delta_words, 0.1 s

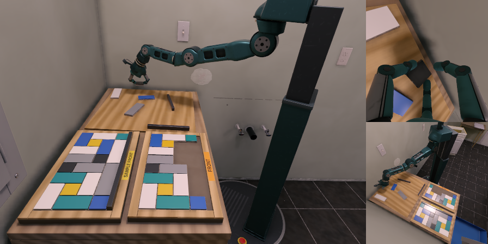R -247 472 1364, -7 79 61, 82 -31 49, 46, tips 0 -34 153, 21 12 150, -30 18 153. Base. Camera 565, 3 49 87, 100 -6 0

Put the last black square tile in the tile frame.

R up 24 tipaway 0 close 15t500506498i500500500m508495498 B500500500
